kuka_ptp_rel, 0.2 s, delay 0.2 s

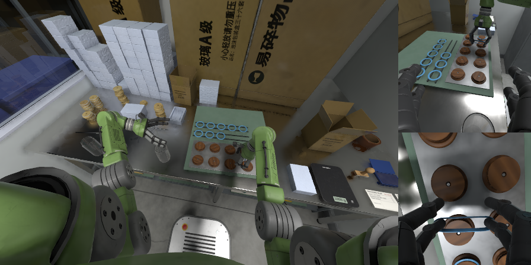R joints 3 -29 91 35 47 -115 44, 485 -180 821, 5 15 -99, 99 -15 3, 59, tips 19 -37 147, 18 38 147, -18 39 147, -18 -39 147. L joints 35 -4 81 16 129 -152 56, 504 239 978, 15 -90 -40, -99 -17 -1, 126, tips 19 73 146, 18 -73 147, -18 -73 147, -18 73 147. Torso joints 680. Base. Camera 107 10 1520, 61 8 -79, 13 -99 0

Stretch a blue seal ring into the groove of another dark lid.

R: PTP_REL {A1 0.01, A2 -0.18, A3 0.07, A4 0.11, A5 -0.01, A6 0.01, A7 -0.01}
R: GRIP(59.3)
L: PTP_REL {A1 0.03, A2 -0.04, A3 0.06, A4 -0.02, A5 0.05, A6 -0.05, A7 0.02}
